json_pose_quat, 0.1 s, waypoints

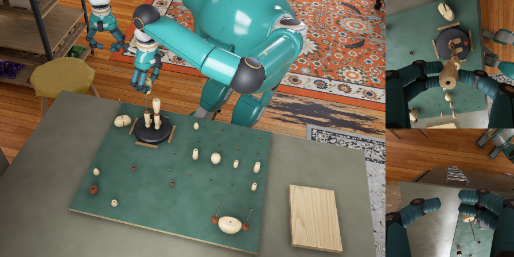R 422 -269 192, 0 0 -100, -64 76 0, 24, tips 0 -21 130, 12 20 130, -12 20 131. L 475 2 227, 3 -1 -100, -97 -23 -2, 17, tips 0 18 129, 12 -17 130, -12 -16 130. Base. Camera 1025 646 990, -51 -42 -75, -68 73 5
{"right": {"position": [0.422, -0.269, 0.192], "rotation": [0.002, 0.343, -0.939, 0.000], "gripper": 0.024, "thumb": [0.000, -0.021, 0.130], "index": [0.012, 0.020, 0.130], "middle": [-0.012, 0.020, 0.131]}, "left": {"position": [0.475, 0.002, 0.227], "rotation": [0.004, -0.783, 0.622, -0.014], "gripper": 0.017, "thumb": [0.000, 0.018, 0.129], "index": [0.012, -0.017, 0.130], "middle": [-0.012, -0.016, 0.130]}, "base": [0.000, 0.000, 0.000]}

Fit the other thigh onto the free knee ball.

{"right": {"position": [0.422, -0.268, 0.192], "gripper": 0.025, "thumb": [0.000, -0.022, 0.130], "middle": [-0.012, 0.021, 0.131]}, "left": {"position": [0.475, -0.005, 0.221], "rotation": [0.001, -0.770, 0.638, -0.016], "gripper": 0.003, "thumb": [0.000, 0.016, 0.127], "index": [0.012, -0.015, 0.129], "middle": [-0.012, -0.013, 0.129]}, "base": [0.000, -0.001, 0.001]}
